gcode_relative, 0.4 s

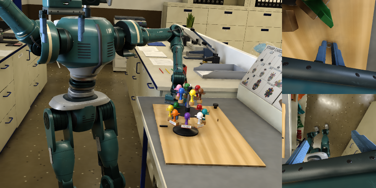R 388 -269 480, 0 0 -100, 0 -100 0, 110. L 225 416 21, 0 0 -100, -87 -49 0, 15. Base. Camera 1334 -678 621, -75 58 -30, 60 80 5

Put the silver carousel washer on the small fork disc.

T2 G91 G1 X0.0 Y0.0 Z17.0 A0.0 B0.1 C1.5 S0.4
